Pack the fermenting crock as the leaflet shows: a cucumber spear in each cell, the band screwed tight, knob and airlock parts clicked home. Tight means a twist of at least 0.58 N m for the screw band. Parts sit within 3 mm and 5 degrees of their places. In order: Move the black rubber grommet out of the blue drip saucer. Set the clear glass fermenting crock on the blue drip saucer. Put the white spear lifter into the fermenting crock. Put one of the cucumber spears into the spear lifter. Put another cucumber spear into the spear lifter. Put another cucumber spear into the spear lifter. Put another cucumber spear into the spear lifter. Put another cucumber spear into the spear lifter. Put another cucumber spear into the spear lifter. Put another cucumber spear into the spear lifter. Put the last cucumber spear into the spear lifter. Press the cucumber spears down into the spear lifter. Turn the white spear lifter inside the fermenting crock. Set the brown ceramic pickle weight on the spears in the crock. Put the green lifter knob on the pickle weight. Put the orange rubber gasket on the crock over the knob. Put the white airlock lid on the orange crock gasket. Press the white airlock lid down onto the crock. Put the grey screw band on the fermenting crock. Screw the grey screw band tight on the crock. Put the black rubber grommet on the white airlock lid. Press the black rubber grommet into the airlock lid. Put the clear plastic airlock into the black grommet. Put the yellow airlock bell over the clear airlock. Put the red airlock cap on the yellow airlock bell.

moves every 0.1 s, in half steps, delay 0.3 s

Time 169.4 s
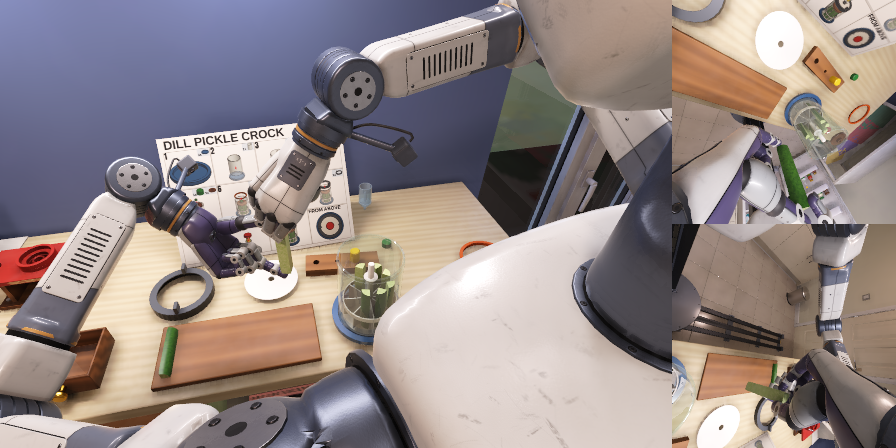C539 R478587353470588537455521413006t515531625i516560626m506544569r490541561l479540555e578527382 L473599355599501484501400500073t515514623i515396624m506455563r490458556l478459552e412598284

R572476540500462498500e574540524 L425542496538530538500m500501504r500500502l500500502e482456487
R594468560500448498500e588554526 L433550490546538548500r500500502l500500502e484464482
R601472566500440498500e585560521 L439552487547540551500m500500501e486480472
R589508559500438500500e564564518 L442552484547540551500m500500501r500500502
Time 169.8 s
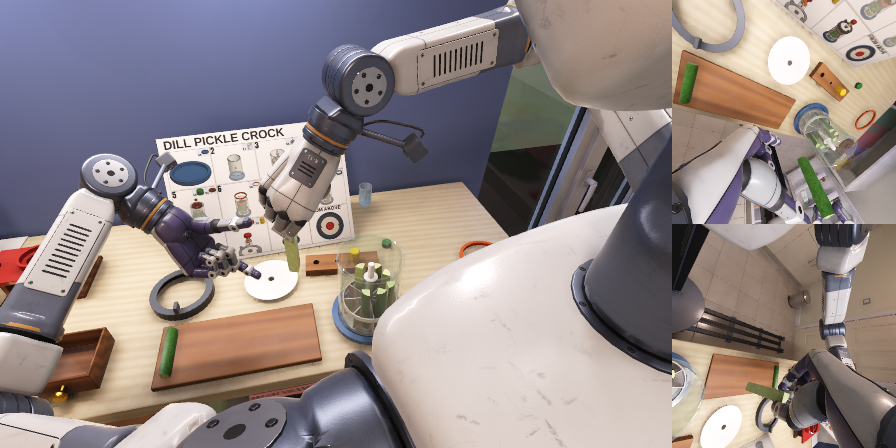C539 R485585355467588535462522410006t515531625i516560626m506544569r490541561l479540555e587531385 L459603355596513476511401488072t515513622i515396624m506456572r490459564l479460557e409592283

R567556545499442498500e539566516 L441552481548538549500
R537600526499460498500e521568515 L439554481548538549500
R514620512e507562512 L441554479548538549500
R501620502e500556510 L445554480548540549500e493492418
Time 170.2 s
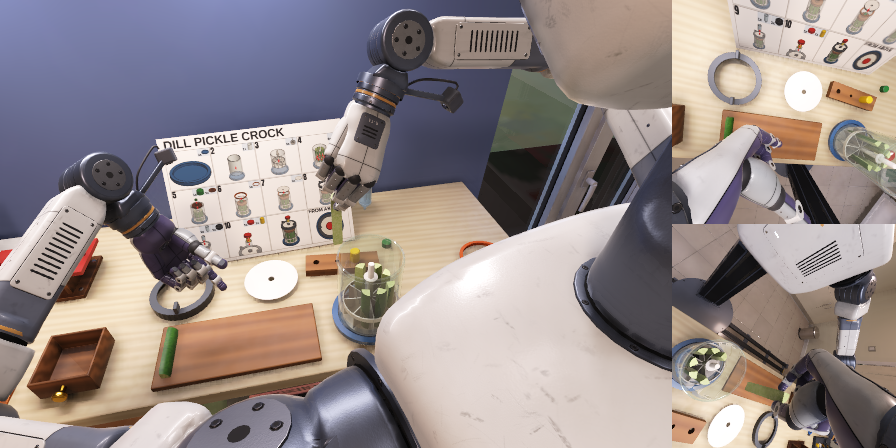C539 R501582365457587522494522403006t515531625i516560626m506544569r490541561l479540555e599540388 L447613352580548464532415457070t515513623i515399625m506457574r490459565l479461559e407589279

R502604499e496550507 L446556478548538549500
R500574498t501505499i500496499m500500499e495538505 L444556478548538549500
R500546498e500518502 L446556476548538547500
R500522500e502508500 L450554477543534543500
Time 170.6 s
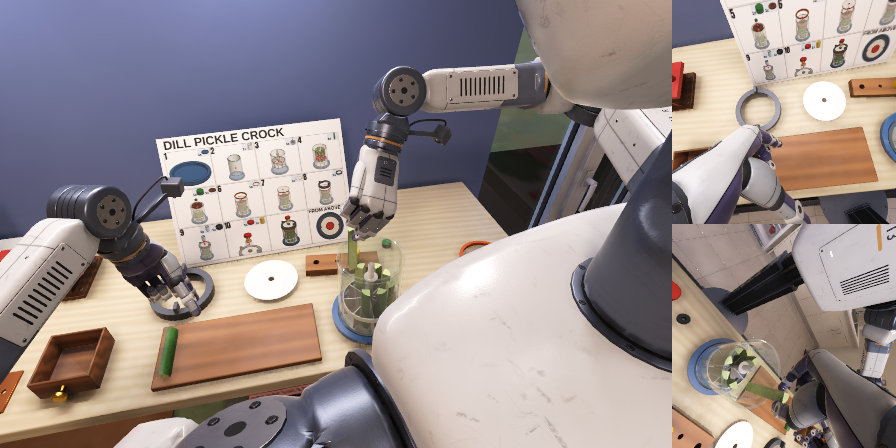C539 R506603369454588514512521403006t515531625i516560626m506544569r490541561l479540555e602553391 L434625349548582468539448424070t515513623i515399625m506457574r490459566l479461559e405587265

L458548479538530538500
L474538487525520525500
L489532493514510512500
L496520499
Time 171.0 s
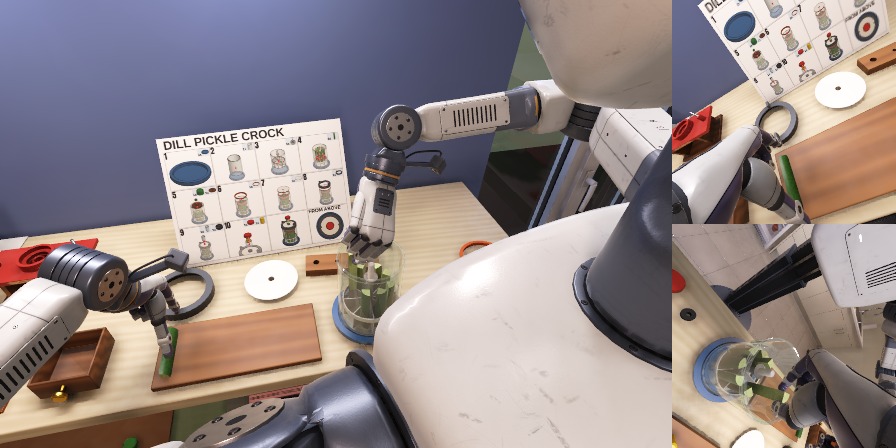C539 R506615368454588514512522403006t515532625i515561626m506544568r490541561l479540555e601558391 L422637345512599489528486405070t515513623i515399625m506457574r490459566l479461559e406580246

hold
hold
hold
hold
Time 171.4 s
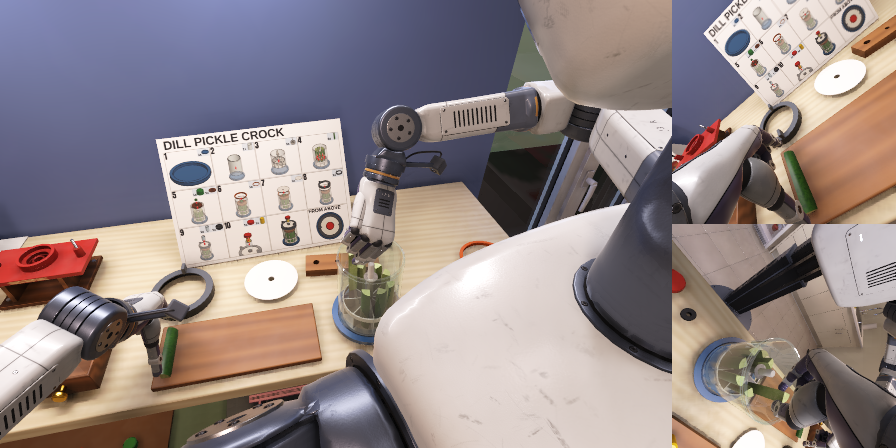C539 R506615369454588514512522403006t515532625i515561626m506544568r490541561l479540555e601558391 L418643344500600500519500402070t515513623i515399625m506457574r490459566l479461559e406576241

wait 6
R500502500500492500500t501503499i501496499 L500508500
R498504501498486501500 L500516500
R498508501498488501500i500497499m500500501r500500501 L500526500
R498510501t500502499 L500530500
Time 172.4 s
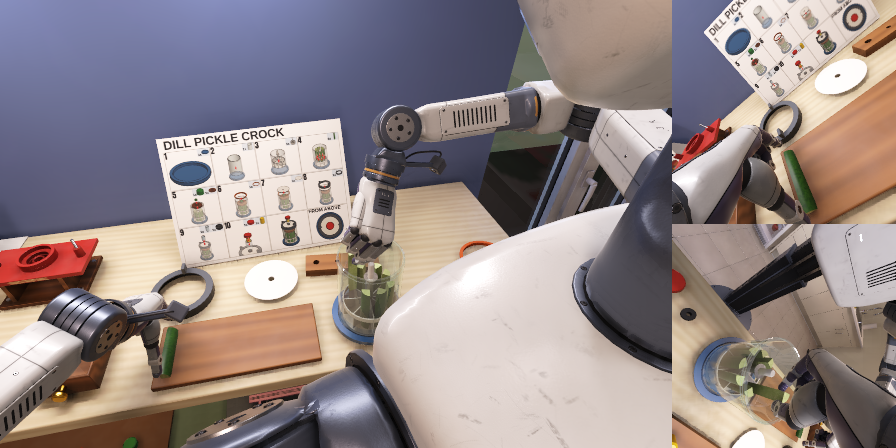C539 R506615369454588514512522403006t515532625i515561626m506544568r490541561l479540555e601558391 L418643344500600500519500402070t515513623i515399625m506457574r490459566l479461559e406576241

R500516500l500499501 L500528500
R500522498m500500501r500500501 L500522500
R500530498 L500512500
R500534500m500500501
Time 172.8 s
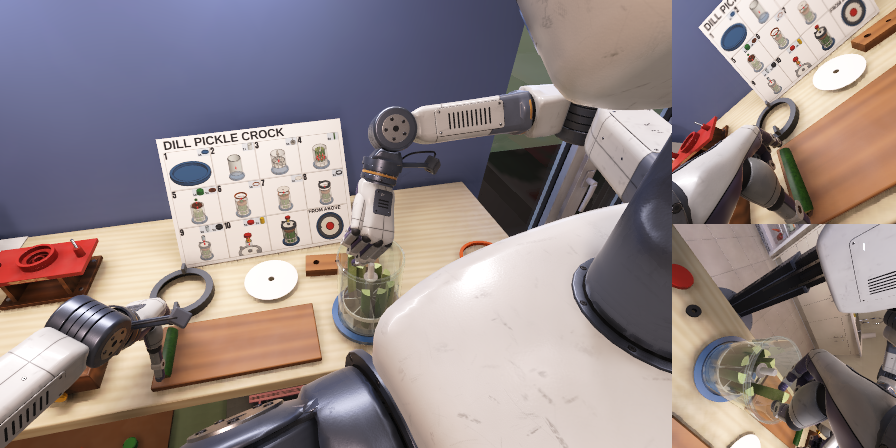C539 R505616369453588510518521404006t516531624i515561626m506544569r490541562l479540555e600560392 L418648344500600500519500402070t515513623i515399625m506457574r490459566l479461559e407578241

R500536500 Lt500499501i500495499
R500536498m500500501e500510500 Lt500498501i500495498
R500530498
R500524500l501500501 Li500499500
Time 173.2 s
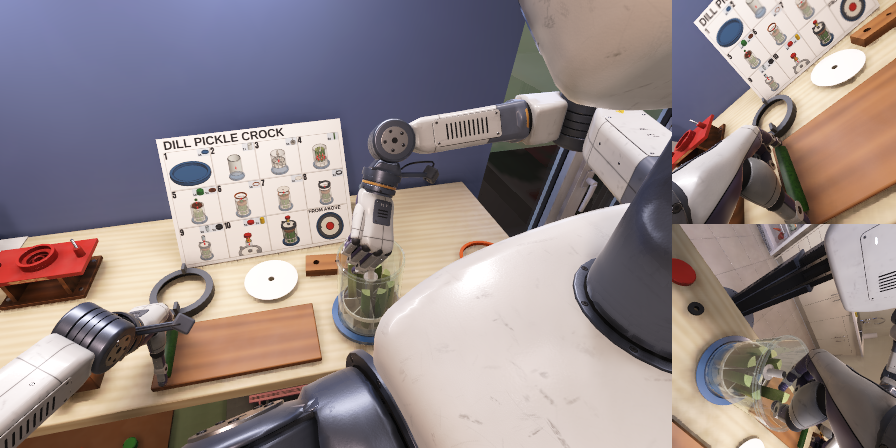C539 R505621368453588510518521404006t515531624i515561626m506544570r490541562l478539556e600563392 L418650344500600500519500402071t515513622i515398625m506457574r490459566l479461559e407579242

R502516500t499502500 Lt500501500
R502512500 Li500501501
L500500500
hold
